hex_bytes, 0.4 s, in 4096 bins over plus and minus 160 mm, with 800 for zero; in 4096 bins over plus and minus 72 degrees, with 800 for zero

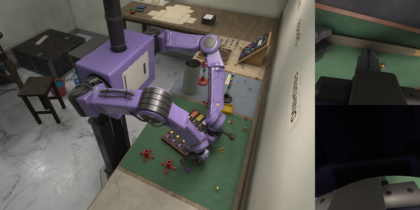R 193 914 545, 17 97 20, 76 0 -65, 19. L 266 904 599, 8 99 -7, 66 0 75, 5. Base. Camera 930, -1 70 71, 100 1 0

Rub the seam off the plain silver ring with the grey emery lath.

800800800800800800FFF81A8027FD800800800FFF800800800
